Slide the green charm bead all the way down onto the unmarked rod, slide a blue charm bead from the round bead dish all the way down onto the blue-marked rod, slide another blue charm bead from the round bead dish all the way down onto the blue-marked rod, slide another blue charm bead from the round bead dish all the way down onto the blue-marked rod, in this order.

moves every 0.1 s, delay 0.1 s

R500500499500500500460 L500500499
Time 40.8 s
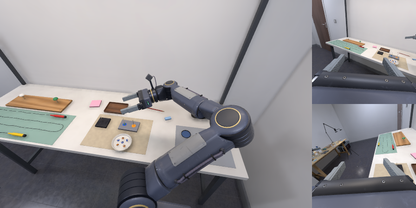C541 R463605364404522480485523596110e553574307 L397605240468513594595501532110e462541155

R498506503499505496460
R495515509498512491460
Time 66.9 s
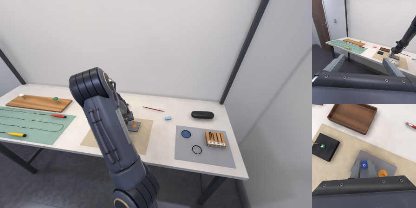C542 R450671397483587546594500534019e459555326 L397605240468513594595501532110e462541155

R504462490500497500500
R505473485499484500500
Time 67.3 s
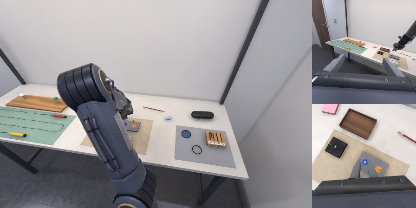C541 R451656393478588543590501544019e464547315 L397605241468513594595501532110e462541155

R510501465499453499500
R510503463499451499500
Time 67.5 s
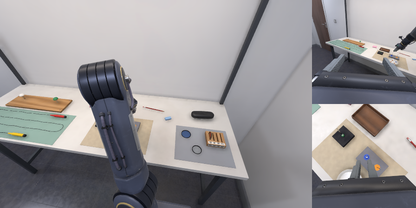C541 R452656387468588534572500569019e474545316 L397605240468513594595501532110e462541155

R510505465499450499500
R507507471498453499500
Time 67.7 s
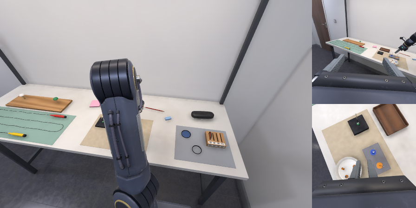C541 R455656379458589520543500590019e479544317 L397605240468513594595501532110e462541155

R506511477498458499500
R507521480499469501500
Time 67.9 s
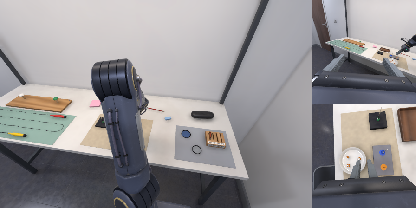C541 R456658373455589504508500600019e477546320 L397605240468513594595501532110e462541155

R507529480500479503500
R505529486501487504500
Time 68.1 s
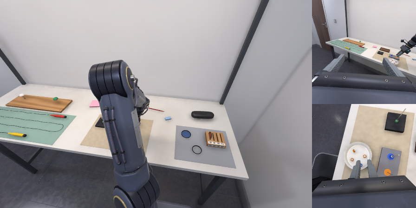C541 R458662368455589492483501599019e474549325 L397605240468513594595501532110e462541155

R502524493500491503500
R501513498
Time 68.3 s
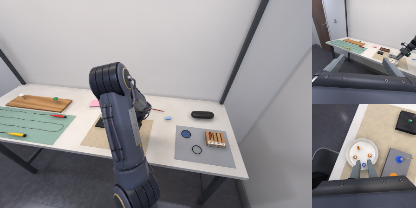C541 R459669365454588487473500596019e471553330 L397605240468513594595501532110e462541155

R501503499500499500500
R501499499
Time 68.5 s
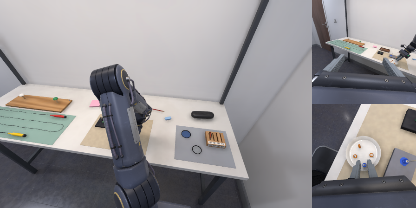C542 R459672365453587485469500595019e470556333 L397605240468513594595501532110e462541155

hold
R500500499
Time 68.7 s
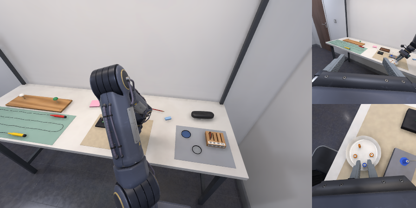C541 R459672365453587485469500595019e469556333 L397605240468513594595501532110e462541155

R500505499
R500510499
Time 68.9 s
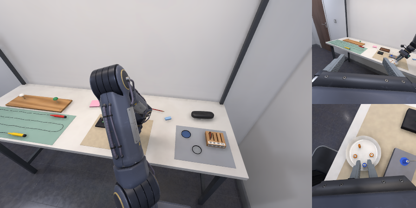C541 R459673365453587485469500595019e469556333 L397605240468513594595501532110e462541155

R500512499
R500510500
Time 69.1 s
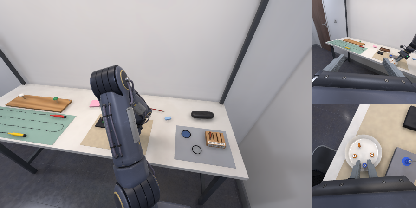C541 R459675365453587485469500595019e469558335 L397605240468513594595501532110e462541155

R501506499
hold
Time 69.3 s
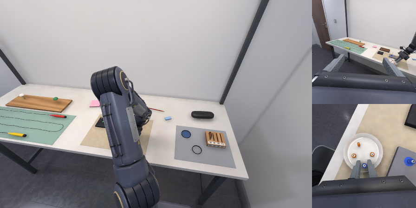C541 R458677365453587485469500595019e468559336 L397605240468513594595501532110e462541155

hold
R501499499500500499489
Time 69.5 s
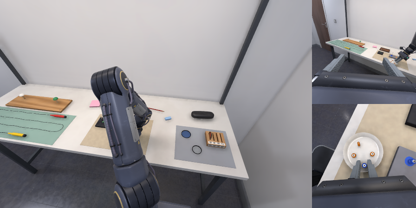C541 R459678365453587485469500595019e468560337 L397605240468513594595501532110e462541155

hold
R500499500
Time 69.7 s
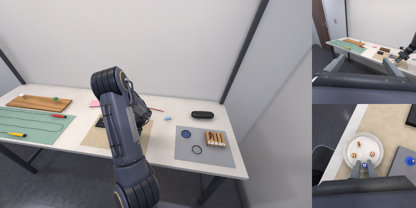C541 R459678365454588485469500595019e468560337 L397605240468513594595501532110e462541155

hold
hold
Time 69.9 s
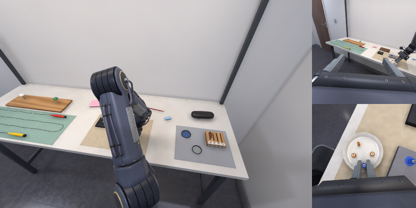C541 R459678365454588485469500595013e467560336 L397605240468513594595501532110e462541155

hold
R501486499500503500500
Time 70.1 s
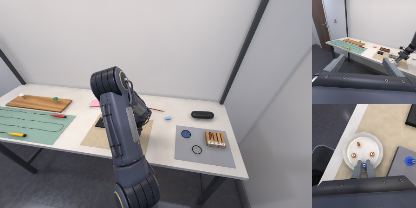C541 R458678365454588485469500595013e467560336 L397605240468513594595501532110e462541155

R500472501500506499500
R499460505500509497500
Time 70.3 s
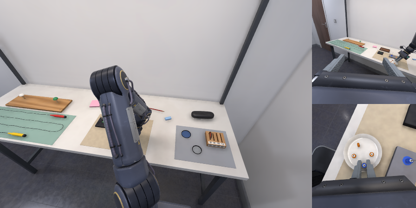C542 R459674365454588487472500596013e468558335 L397605240468513594595501532110e462541155

R497457511500513497500
R495465517500521498500e515481473
